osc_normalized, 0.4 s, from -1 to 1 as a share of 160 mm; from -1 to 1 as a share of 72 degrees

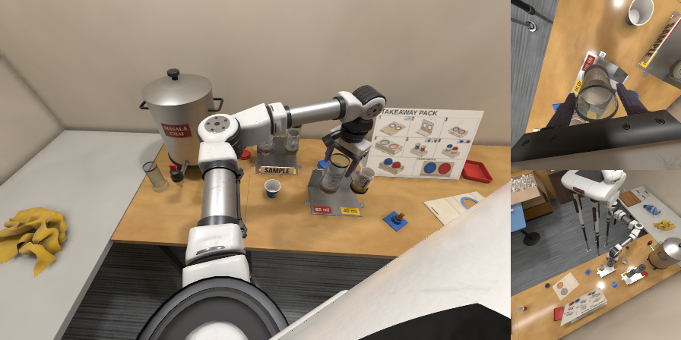R 518 -475 230, 0 0 -100, 98 18 0, 73. Base. Camera 241 -35 702, 60 -30 -74, -45 -89 0

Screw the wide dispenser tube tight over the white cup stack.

[0.000, -0.002, 0.004, -0.006, 0.000, 0.642, -0.34, 0.000, 0.000, 0.000]
